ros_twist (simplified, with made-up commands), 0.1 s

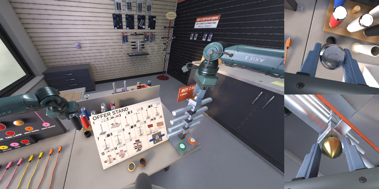R 499 -265 355, -1 0 -100, 98 -18 -1, 39. L 486 391 226, 38 15 -91, 39 -92 1, 36. Base. Head 1 34. Camera 118 1 625, 83 1 -56, 1 -100 0

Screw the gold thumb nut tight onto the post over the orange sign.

right_twist: {linear: {x: 0.000, y: 0.000, z: 0.000}, angular: {x: 0.05, y: 0.00, z: 1.99}}
right_gripper: {position: 0.039}
left_twist: {linear: {x: 0.000, y: 0.000, z: 0.000}, angular: {x: 0.00, y: 0.00, z: 0.00}}
left_gripper: {position: 0.000}
cmd_vel: {linear: {x: 0.000, y: 0.000}, angular: {z: 0.00}}
head: {pan: 0.00, tilt: 0.00}
